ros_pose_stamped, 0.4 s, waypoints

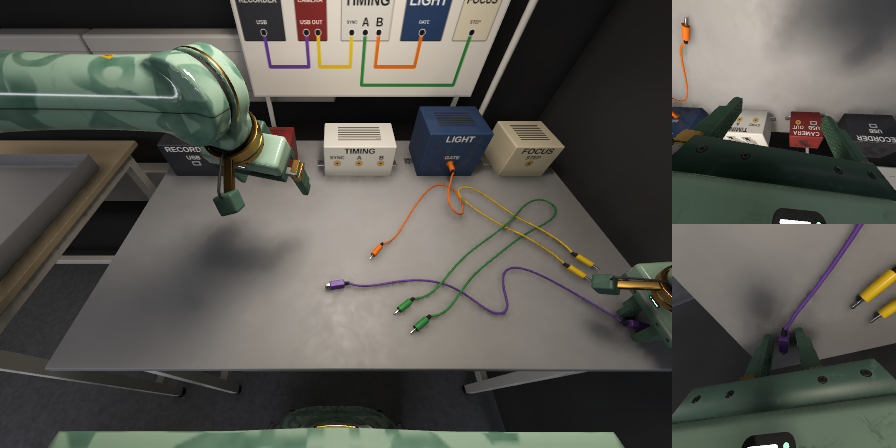R 293 -515 15, -2 -32 -95, 100 -8 0, 32. L 496 112 158, 41 -10 -90, 26 97 1, 110. Base. Head 0 52. Camera 163 0 462, 61 0 -79, 0 -100 0
right_pose: {position: {x: 0.2934, y: -0.5148, z: 0.0146}, orientation: {x: 0.725, y: 0.669, z: -0.118, w: 0.110}}
right_gripper: {position: 0.0316}
left_pose: {position: {x: 0.4958, y: 0.1120, z: 0.1576}, orientation: {x: 0.128, y: 0.967, z: -0.025, w: 0.217}}
left_gripper: {position: 0.1100}
base: {forward: 0.0000, left: 0.0000, turn_left: 0.000}
head: {pan: 0.001, tilt: 0.909}

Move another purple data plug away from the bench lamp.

right_pose: {position: {x: 0.2939, y: -0.5085, z: 0.0401}, orientation: {x: 0.725, y: 0.669, z: -0.118, w: 0.110}}
right_gripper: {position: 0.0318}
left_pose: {position: {x: 0.4959, y: 0.1119, z: 0.1576}, orientation: {x: 0.128, y: 0.967, z: -0.025, w: 0.217}}
base: {forward: -0.0001, left: 0.0000, turn_left: 0.000}
